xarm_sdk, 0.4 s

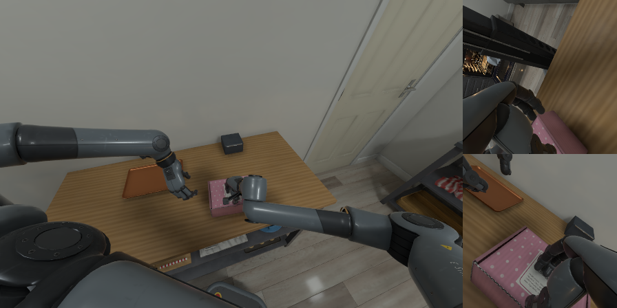R 454 124 100, -8 7 -99, 80 60 -2, 40, tips 17 19 124, 26 75 125, 6 75 125, -15 75 121. L 403 291 179, 48 -23 -85, 83 43 35, 50, tips 17 -13 124, 27 -80 125, 6 -80 124, -16 -80 121. Base. Head 18 45. Camera 127 24 696, 67 21 -71, 30 -95 0
right.set_servo_cartesian([453.6, 124.5, 100.4, -178.8, -5.8, 126.7])
right.set_gripper_position(354)
right.move_thumb(16.6, 18.5, 123.6)
right.move_index(26.1, 74.8, 124.7)
right.move_middle(5.6, 75.2, 124.6)
right.move_ring(-15.1, 75.1, 120.5)
left.set_servo_cartesian([403.4, 291.5, 179.3, 157.7, 23.4, 108.1])
left.set_gripper_position(445)
left.move_thumb(16.8, -13.4, 123.7)
left.move_index(26.6, -80.0, 124.6)
left.move_middle(5.6, -80.3, 124.5)
left.move_ring(-15.5, -79.7, 121.2)
base.move(0.0, 0.0, 0.0)
head.move(17.5, 45.0)

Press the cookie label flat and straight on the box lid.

right.set_servo_cartesian([450.4, 123.3, 99.7, -178.6, -5.8, 126.7])
right.set_gripper_position(352)
right.move_thumb(15.8, 18.5, 123.5)
right.move_index(26.0, 75.5, 124.4)
right.move_middle(5.6, 74.5, 124.7)
right.move_ring(-15.6, 75.5, 120.5)
left.set_servo_cartesian([404.1, 291.6, 179.4, 157.7, 23.4, 108.1])
left.move_thumb(16.9, -13.3, 123.7)
left.move_index(26.3, -79.8, 124.6)
left.move_middle(5.6, -80.4, 124.4)
left.move_ring(-15.6, -79.6, 121.3)
base.move(-0.1, 0.0, 0.0)
